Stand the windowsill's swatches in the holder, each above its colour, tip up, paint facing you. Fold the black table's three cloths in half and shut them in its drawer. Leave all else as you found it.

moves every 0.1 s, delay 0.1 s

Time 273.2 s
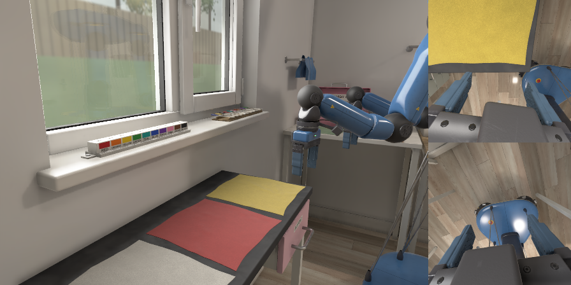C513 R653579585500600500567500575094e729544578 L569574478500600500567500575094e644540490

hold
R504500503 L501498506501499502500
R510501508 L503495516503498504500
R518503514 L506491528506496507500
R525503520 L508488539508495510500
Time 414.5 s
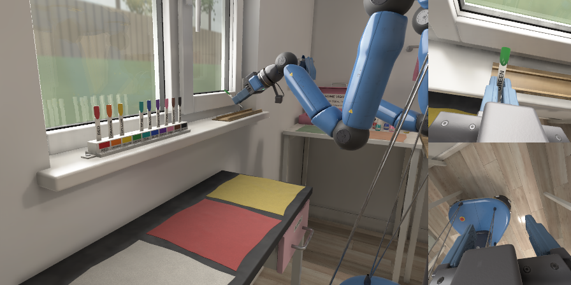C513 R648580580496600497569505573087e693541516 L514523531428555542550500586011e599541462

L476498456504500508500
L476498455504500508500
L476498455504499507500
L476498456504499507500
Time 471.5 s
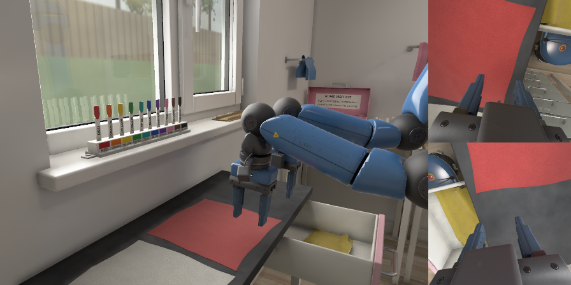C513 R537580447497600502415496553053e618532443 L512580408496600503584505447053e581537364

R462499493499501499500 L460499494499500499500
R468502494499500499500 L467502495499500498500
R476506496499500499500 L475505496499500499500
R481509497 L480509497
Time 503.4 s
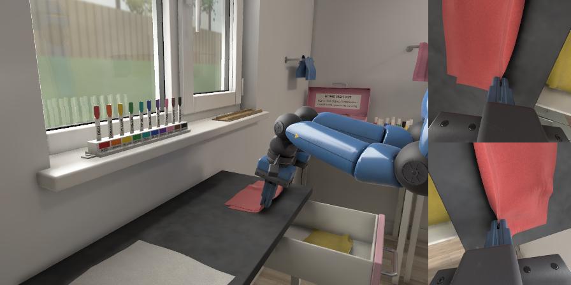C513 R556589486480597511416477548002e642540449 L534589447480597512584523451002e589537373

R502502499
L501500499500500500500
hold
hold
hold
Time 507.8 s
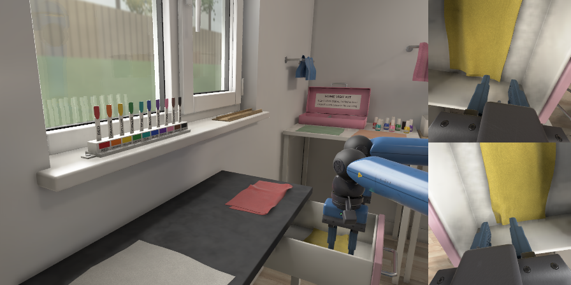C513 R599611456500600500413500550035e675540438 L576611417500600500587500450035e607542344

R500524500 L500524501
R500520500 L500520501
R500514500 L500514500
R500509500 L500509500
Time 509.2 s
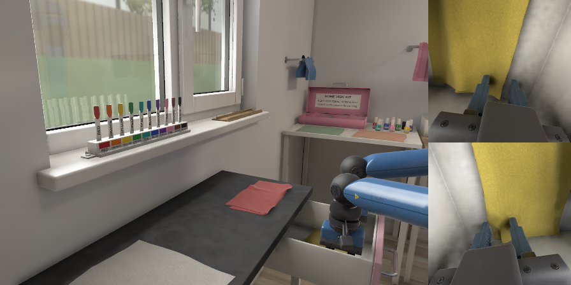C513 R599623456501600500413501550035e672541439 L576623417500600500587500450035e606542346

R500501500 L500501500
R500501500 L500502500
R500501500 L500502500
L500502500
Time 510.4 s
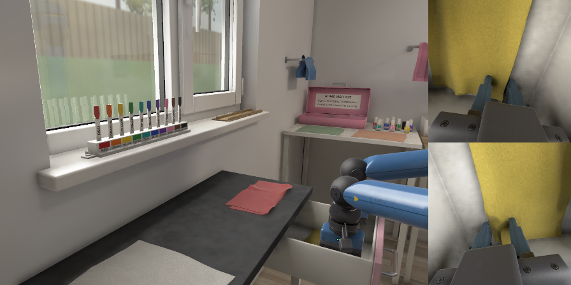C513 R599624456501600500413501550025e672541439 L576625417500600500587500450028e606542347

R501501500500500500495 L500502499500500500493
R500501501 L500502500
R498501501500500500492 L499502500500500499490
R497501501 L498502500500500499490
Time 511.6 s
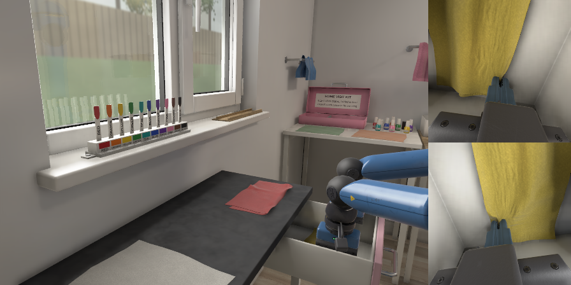C513 R596625457500600500413500550002e670541439 L574625418500600501587501450004e605542349

hold
hold
hold
R498495502 L498496500499501499500
R497489503 L496489501
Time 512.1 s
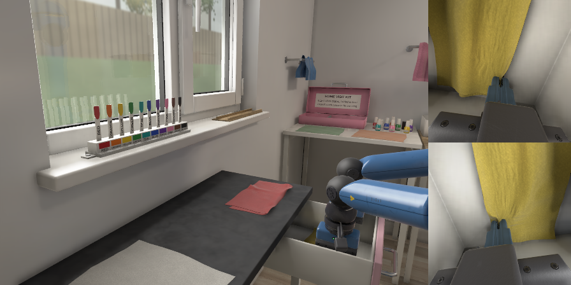C513 R596624458500600500413500550002e670541439 L574624418500600500587500450003e605542349

R495484503 L494484503500500500495
R494482504500500501500 L493482503500500501500
R491480505501500502500 L492480504501500502500
R490479506502500502500 L490479506501500503500
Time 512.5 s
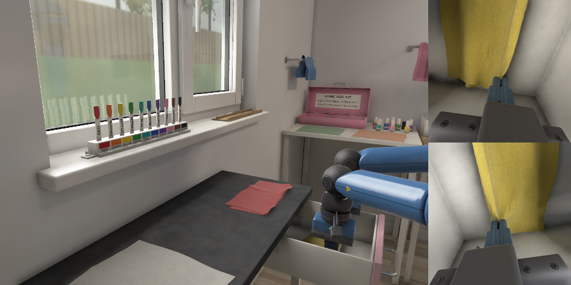C513 R593616459499600500413499550002e670541439 L571616420499600501586501450002e605542349

R489480506502500503500 L489480506501500503500
R490482506502500503500 L489481506501500503500
R493486505 L492486504501500502500
R495490503501500501500 L495490503501500501500
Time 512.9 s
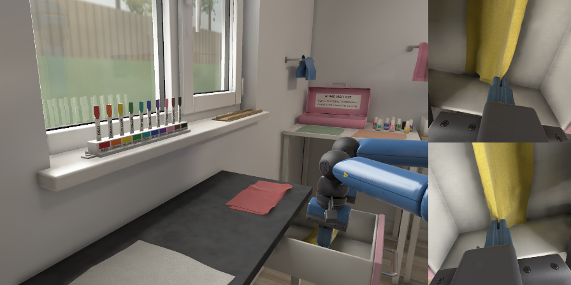C513 R589608462495600503413494549002e669541439 L566608422495600502586505450002e605542350

R497495502
hold
R500500500
hold
R500499500 L499499500500500501500
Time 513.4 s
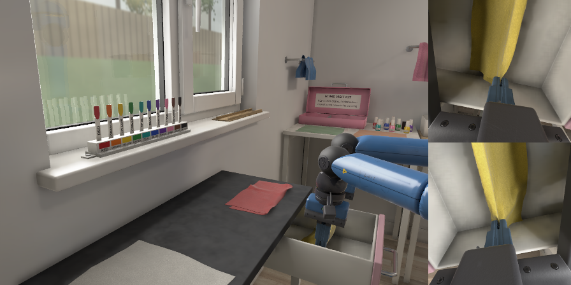C513 R588607462495600503413494549002e668541439 L566607423495600503586506450002e604542350

R497494502500500501500 L496494502
R493489505501500502500 L493489504501500502500
R490485507502500503500 L490484506502500504500
R488481507502500504500 L488481508502499504500
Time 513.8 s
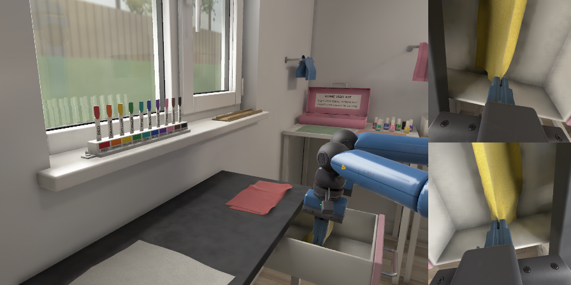C513 R585603464492600505414490549002e667541439 L563603424491599505586510450002e604542350

R489479507502500504500 L488479508502499504500
R490479507502500503500 L489479507502500504500
R490479506502500503500 L490479505502500503500
R491479505 L491479504501500502500
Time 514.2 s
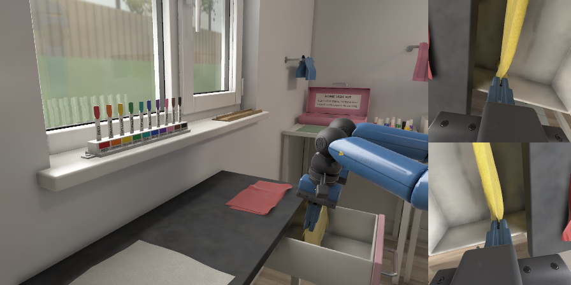C513 R581593467486599507414485549002e665541440 L558593427486599508586516451002e603542352

R494483504501500501500 L493483504
R496489503501500501500 L495489503501500501500
R498495502 L498494501
hold
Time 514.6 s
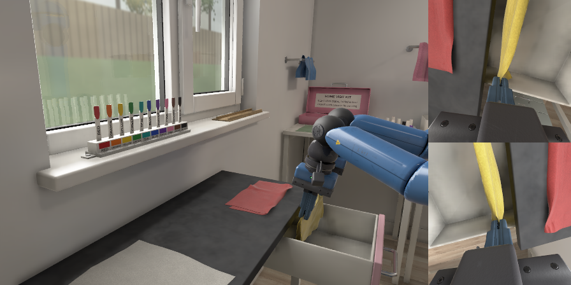C513 R579588468485599508414483549002e663542440 L556588429485598509585518451002e602541354

hold
hold
hold
hold
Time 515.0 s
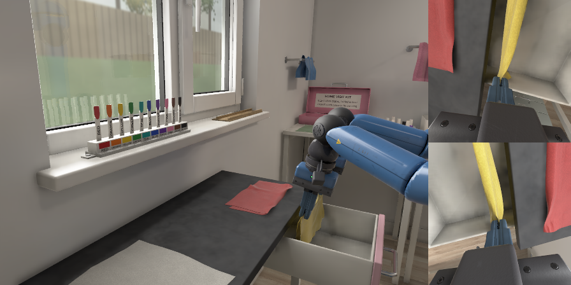C513 R579588468485599508414483549002e663542440 L556588429485598509585518451002e602541354

hold
hold
hold
hold
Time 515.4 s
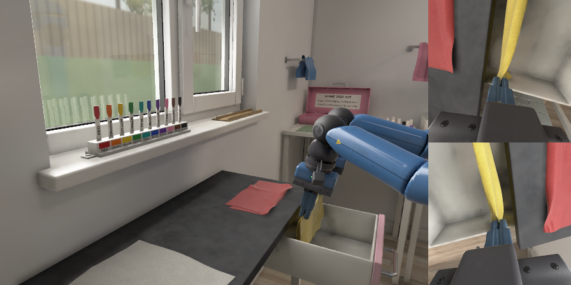C513 R579588468485599508414483549002e663542440 L556588429485598509585518451002e602541354

hold
hold
hold
hold
hold
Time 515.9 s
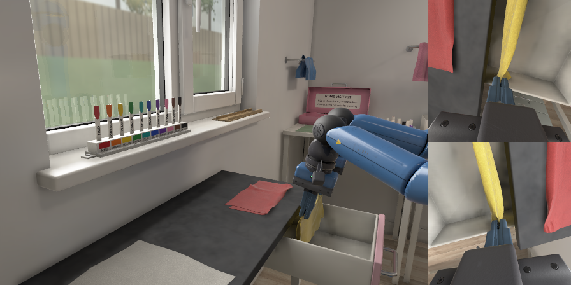C513 R579588468485599508414483549002e663542440 L556588429485598509585518451002e602541354

hold
R502506499 L501507499
R504513498 L503514498
R506516497 L506516496499500500500
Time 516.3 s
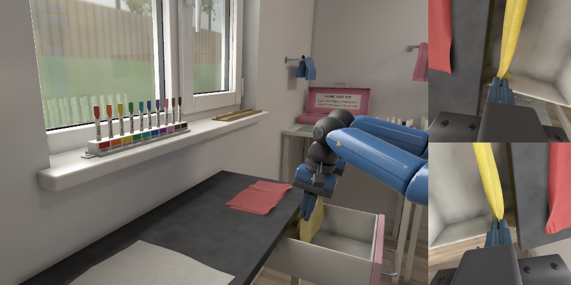C513 R579591468485599508414483549002e664541440 L556591428485598509585518451002e603541353

R508516496 L508516495
R511514494500501500500 L510515494
R513513493 L513513492500500499500
R514512492500500499500 L514511491
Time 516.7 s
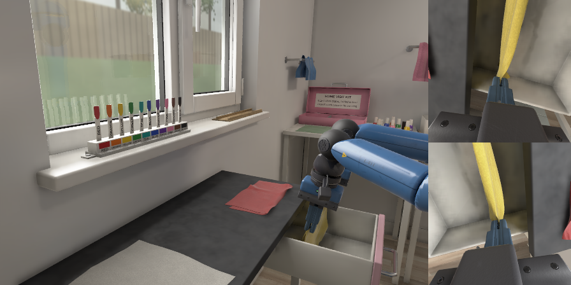C513 R584597465485599508415483550002e669541439 L561598426485599508586516451002e605542349

R514512492 L514511492499500499500
R514511492499500499500 L514512492499500499500
R514512492498500498500 L514512491499500498500
R514512492499500498500 L514512491499500498500
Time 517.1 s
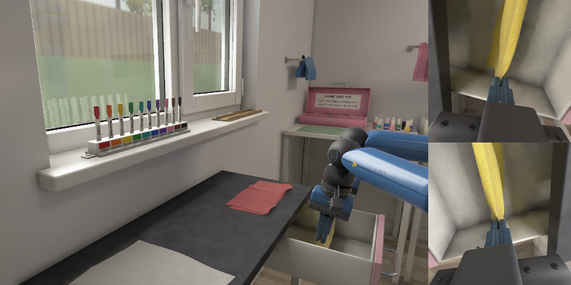C513 R590603462488599507414486549002e674540438 L567603422487599507586514451002e607542345

R515512492499500498500 L513512492499500498500
R514512492499500498500 L513512492498500497500
R513512492499500497500 L513513492
R512513493498500497500 L512513493499500498500
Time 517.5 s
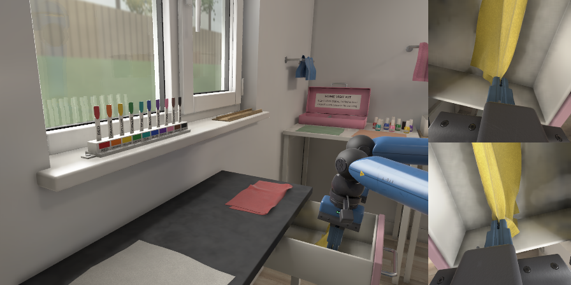C513 R596608458491599505414490550002e679539437 L573609419491599505586510450002e608541342

R511513494498500498500 L511513493499500497500
R510513494499500498500 L510513493498500497500
R510512494499500497500 L510513494498500497500
R510512495498500497500 L509511494
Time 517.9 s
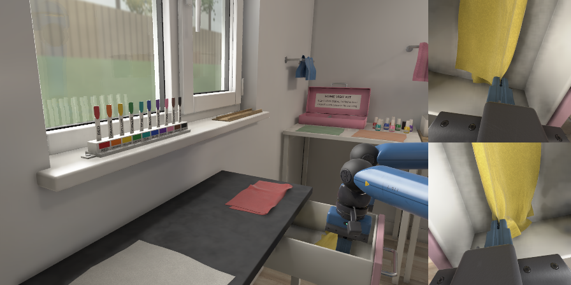C513 R601614455495600503414494550002e680539437 L578615416495600502587505450002e608541341

R509510495499500498500 L509510494499500498500
R508508496499500498500 L508509495499500498500
R507506496 L507506496499500498500
R504504498 L504503498
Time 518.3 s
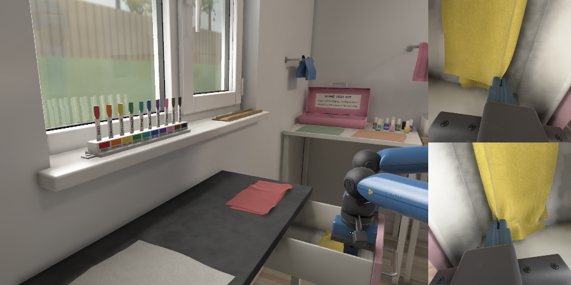C513 R604618453498600501413498550002e681539437 L581618414498600501587502450002e608541340

R502501500500500499500
hold
hold
R500500500
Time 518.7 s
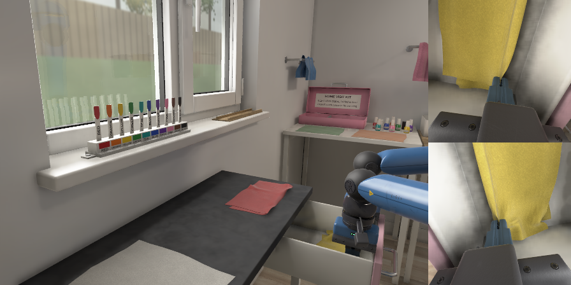C513 R605618453499600501413498550002e681539437 L582619414498600501587502450002e608541340

L500500499
R499501498 L499500498499500500500
R499501496500500499500 L499501497
R499501496499500499500 L499501496499500499500
R498501497499500499500 L499501496
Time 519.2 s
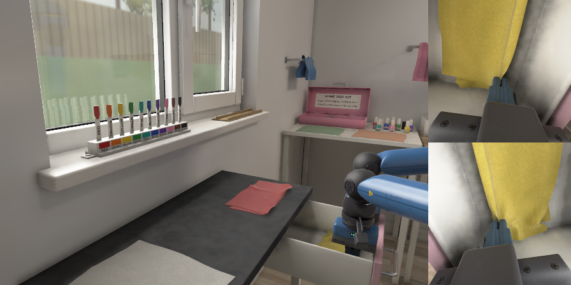C513 R604619452499600501413499550002e680539438 L581619413499600500587501450002e608541339

R499501498
L499500499
hold
L500500500
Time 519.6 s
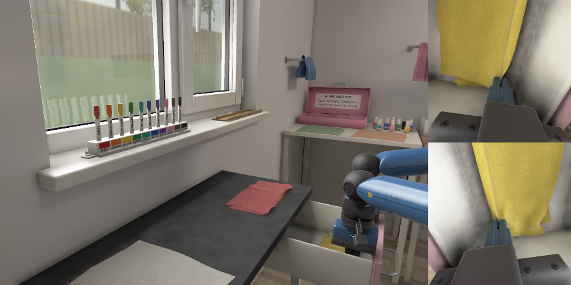C513 R604619451500600500413500550002e680539438 L581619412499600500587500450002e609541339

hold
R500500500500500500526 L500500500500500500526
hold
hold
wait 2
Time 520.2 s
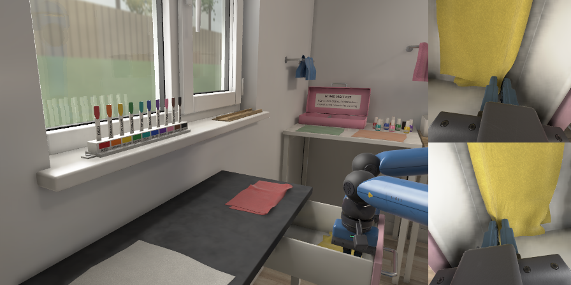C513 R604619451500600500413500550024e680539438 L581619412499600500587500450025e609541339

hold
hold
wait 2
R500493500 L500493500
R500485500 L500485501500500499500
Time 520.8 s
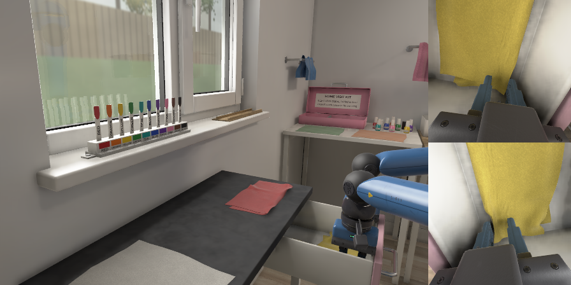C513 R604618451500600500413500550028e680539438 L581618412499600500587500450028e609541339

R500478501500499500500 L500478501
R500472502 L500473501
R498468503 L499468503501500500500
R496466504500500501503 L497465504501500501503
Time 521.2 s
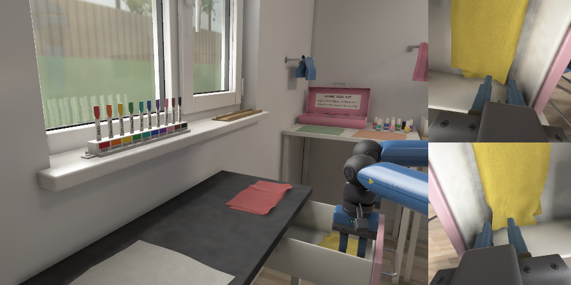C513 R604606452500600500413500549028e682539437 L581606413500600501587500450028e609541338

R494464505501500501500 L494464505
R493463506501500501500 L493464506500500501500
R494468506 L494468506500500501500
R495475505501500501500 L495474505501500501500
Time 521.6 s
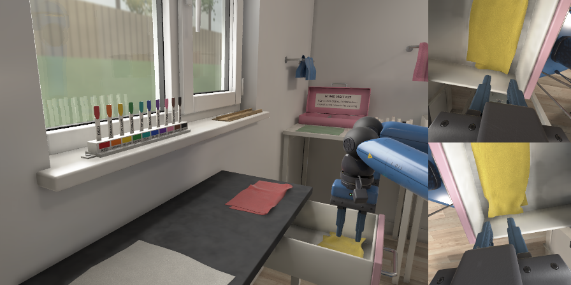C513 R601591455498600501413498549031e680539437 L578591415498600501587502450031e608541340

R497483503 L497482503
R498489501 L498489502500500501500
R499494501 L499495501
hold
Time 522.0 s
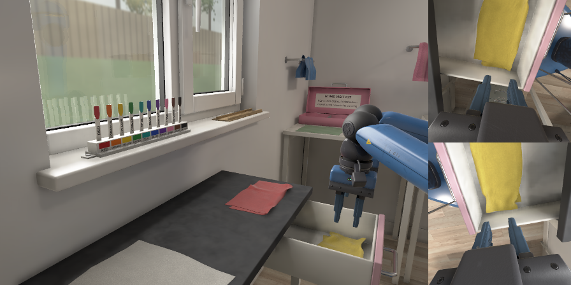C513 R600585456497600502413497549031e679539437 L577585416497600502587503450031e608541342

hold
hold
R498506500500500500504 L499506502500500500504
R496513500499500500509 L497513504499500499509
R494521500499501499500 L495520507
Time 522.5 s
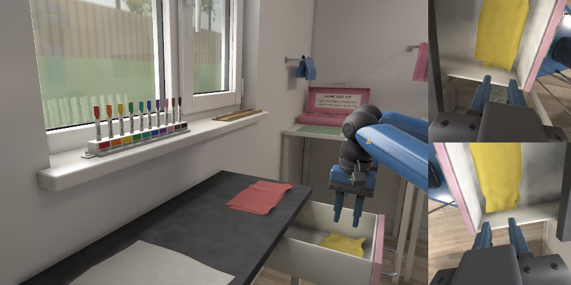C513 R599587456497600502413497549031e678539437 L577587417497600502587503450031e607541343

R493527501499501499517 L493526510500500499517
R492532501499500499500 L492532510499500499500
R491534501500500499500 L492534510499500499500
R493531500500500499500 L495532507
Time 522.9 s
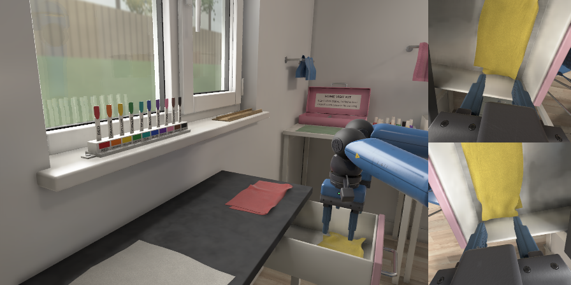C513 R596600456499600500413499550048e674540438 L574600421499600500587501450048e605542348

R497528500 L497528505
R498526500 L498526503
R499525500500500500503 L499525501500500500503
R500524500 L500524500
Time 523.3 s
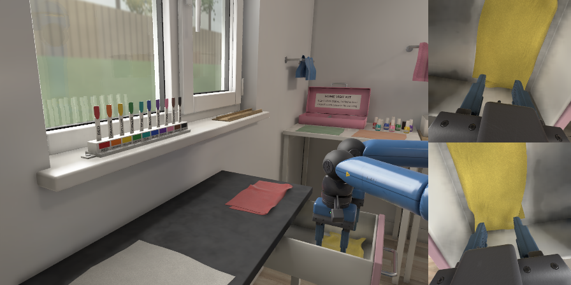C513 R594613456500600500413500550048e671541439 L572613423500600500587500450048e604542351

R500523500 L500523500
R500518500 L500518500
R500512500 L500512500
hold
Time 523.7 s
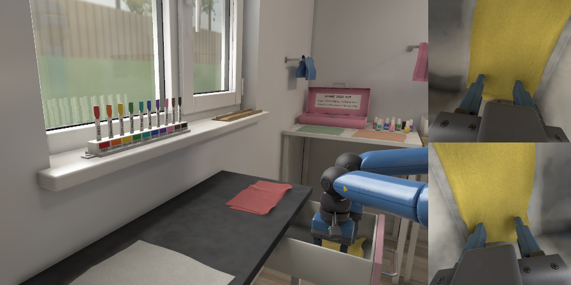C513 R594622456500600500413500550051e669541439 L572622423500600499587500450051e603541353

L500501500
hold
hold
hold
R500501499
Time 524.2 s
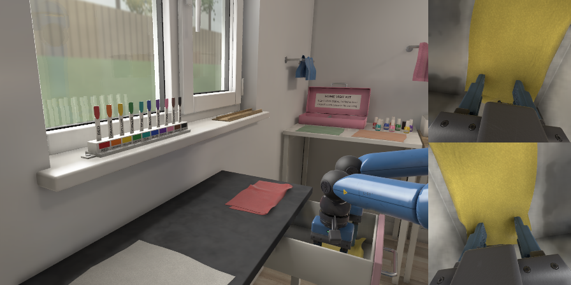C513 R594623456500600500413500550051e669541439 L572623423500600500587500450051e603542353

L501501500
R500500500 L501501500501500500500
hold
R500500500
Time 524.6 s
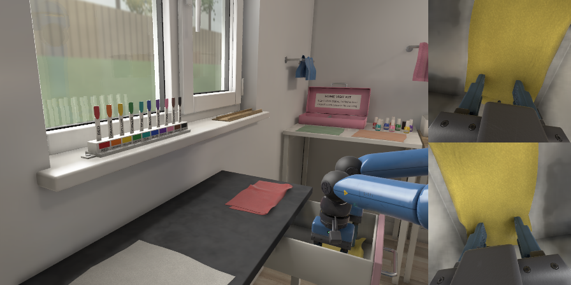C513 R594623456500600500413500550051e669541440 L573623423500600500587500450051e603542352

R500501500 L500501500
hold
L500501500
R500500500500500500497 L500501500
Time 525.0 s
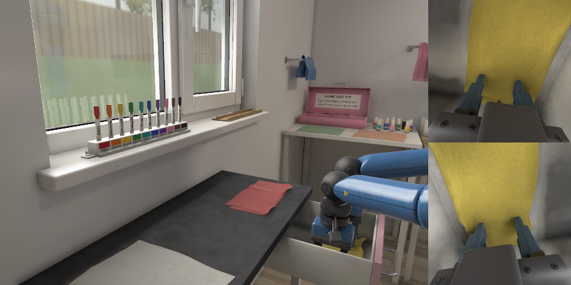C513 R594623456500600500413500550051e669541440 L572624423500600500587500450051e603542352

R500501500500500500496
R499501500500499500508 L500500498500499500500
R498500499500498500500 L501501497500497500500
R498500499500497500503 L502501497500497500500
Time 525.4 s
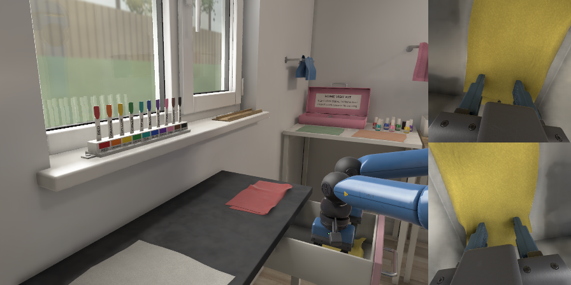C513 R594624456500600500413500548047e669541440 L573624422500600500588500452051e604542352

R499501499500497500500 L503501497500497500500
R499501499500497500500 L502501496500497500500
R498500499500497500500 L502501497500497500500
R499500499 L501501498500498500497
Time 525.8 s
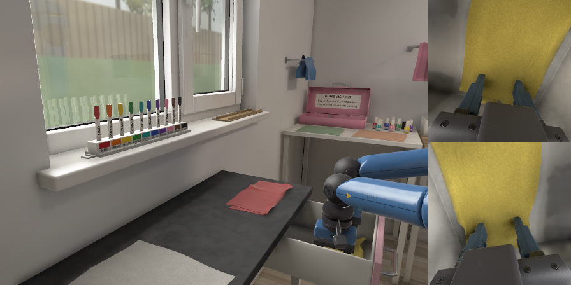C513 R593624455500600500410500544050e668541440 L574624421500600501590500456051e604542351

L500501499500500499509
hold
hold
hold
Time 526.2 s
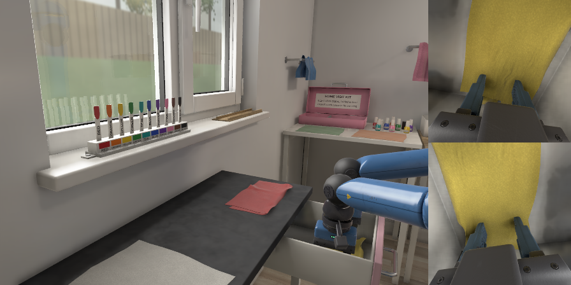C513 R593624455500600500410500544050e668541440 L574624421500600501590500456048e604542351

hold
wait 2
R499501500 L500501500499500500500
hold
R500501500 L500502500
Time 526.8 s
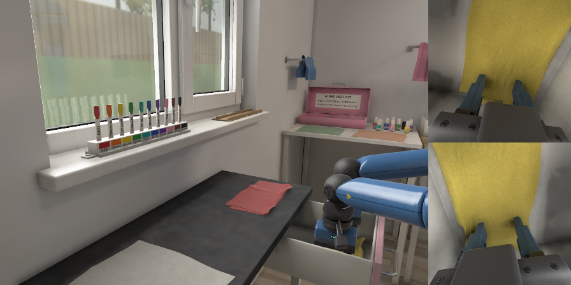C513 R593624455500600500410500544050e668541440 L574624421500600500590500456050e604542351

R500502500
hold
L500502500500500500500
R500502500
hold
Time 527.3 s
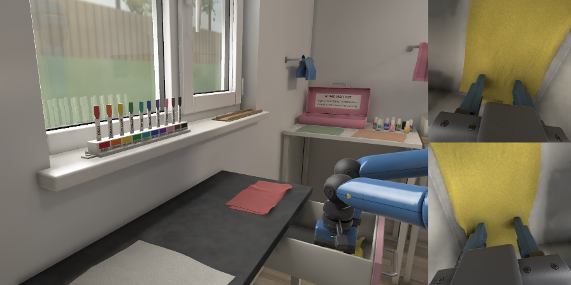C513 R593625455500600500410500544050e668541440 L574625421500600500590500456050e604542351

R500502500499499500500 L501503499499499500500
R499503499499498500500 L501503498499498500500
R499502499500497500500 L502502497500498499500
R499502499500497500500 L502502496500498499500
R499502499499497499500 L502503496500497500500
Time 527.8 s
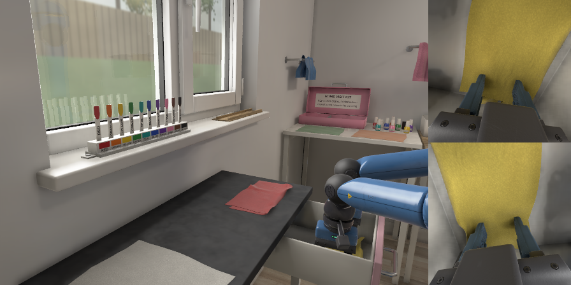C513 R593625455499600500409499541050e668541440 L574625420500600500591500459050e604542350

R498502498499497499500 L503503496499497500500
R498502498500497500500 L503503495499497499500
R499502499500497500500 L503503495500497499500
R499502499 L503503495500497500500
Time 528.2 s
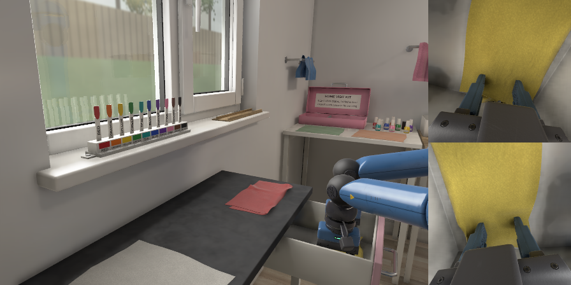C513 R592625455499600500407499537050e667541440 L575625419500600500593500463050e605542349

R499502498499497499500 L503503495499498500500
L502503496499498499500
R500503499500499500500
hold
